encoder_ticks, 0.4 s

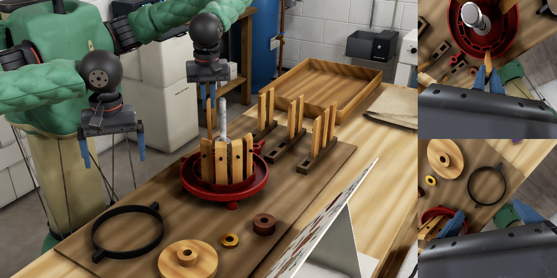R joints 107 55 -92 102 -78 99 -96, 767 -326 1095, 0 0 -100, -59 -81 0, 110. L joints 118 29 -105 103 113 -84 25, 731 24 1094, 0 0 -100, -69 -72 0, 11. Torso joints 572. Camera 1528 -813 1629, -60 63 -49, 74 68 -3
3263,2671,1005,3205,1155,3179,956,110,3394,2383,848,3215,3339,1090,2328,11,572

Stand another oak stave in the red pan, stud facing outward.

3263,2670,1006,3206,1155,3179,958,110,3392,2264,840,3091,3368,1100,2514,0,572
